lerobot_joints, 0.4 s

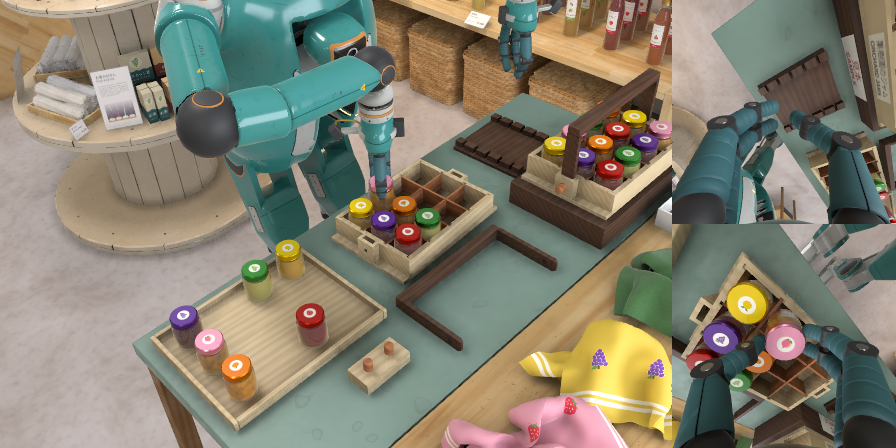R joints 87 52 -76 125 84 -83 -47, 345 -89 893, -1 3 -100, -74 67 3, 38, tips 0 -27 145, 12 28 146, -12 27 146. L joints 79 93 -65 132 -82 82 28, 340 296 962, -1 0 -100, 87 -50 -1, 12, tips 0 15 146, 12 -14 147, -12 -14 146. Torso joints 468. Base. Camera 1131 -807 1711, -60 46 -65, 66 74 -8
{"right_j1.pos": 87.1, "right_j2.pos": 51.7, "right_j3.pos": -75.8, "right_j4.pos": 124.6, "right_j5.pos": 83.8, "right_j6.pos": -83.1, "right_j7.pos": -46.5, "right_grip.pos": 30, "right_thumb_x.pos": 0.0, "right_thumb_y.pos": -27.4, "right_thumb_z.pos": 144.7, "right_index_x.pos": 11.5, "right_index_y.pos": 27.8, "right_index_z.pos": 146.1, "right_middle_x.pos": -11.5, "right_middle_y.pos": 27.4, "right_middle_z.pos": 146.4, "left_j1.pos": 79.1, "left_j2.pos": 92.6, "left_j3.pos": -64.7, "left_j4.pos": 131.8, "left_j5.pos": -82.5, "left_j6.pos": 82.2, "left_j7.pos": 28.4, "left_grip.pos": 9, "left_thumb_x.pos": 0.0, "left_thumb_y.pos": 15.0, "left_thumb_z.pos": 145.8, "left_index_x.pos": 11.5, "left_index_y.pos": -13.6, "left_index_z.pos": 146.6, "left_middle_x.pos": -11.5, "left_middle_y.pos": -13.8, "left_middle_z.pos": 146.2, "t1.pos": 468.2, "forward.pos": 0.0, "left.pos": 0.0, "turn_left.pos": 0.0}

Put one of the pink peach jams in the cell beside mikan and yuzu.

{"right_j1.pos": 85.0, "right_j2.pos": 51.7, "right_j3.pos": -77.4, "right_j4.pos": 123.6, "right_j5.pos": 81.4, "right_j6.pos": -80.8, "right_j7.pos": -47.8, "right_grip.pos": 18, "right_thumb_x.pos": 0.0, "right_thumb_y.pos": -1.3, "right_thumb_z.pos": 135.7, "right_index_x.pos": 11.5, "right_index_y.pos": 4.8, "right_index_z.pos": 139.1, "right_middle_x.pos": -11.5, "right_middle_y.pos": 5.4, "right_middle_z.pos": 139.4, "left_j1.pos": 79.1, "left_j2.pos": 92.7, "left_j3.pos": -64.7, "left_j4.pos": 131.8, "left_j5.pos": -82.5, "left_j6.pos": 82.2, "left_j7.pos": 28.4, "left_grip.pos": 9, "left_thumb_x.pos": 0.0, "left_thumb_y.pos": 14.9, "left_thumb_z.pos": 145.9, "left_index_x.pos": 11.5, "left_index_y.pos": -12.9, "left_index_z.pos": 146.6, "left_middle_x.pos": -11.5, "left_middle_y.pos": -13.1, "left_middle_z.pos": 146.2, "t1.pos": 468.2, "forward.pos": 0.0, "left.pos": 0.0, "turn_left.pos": 0.0}
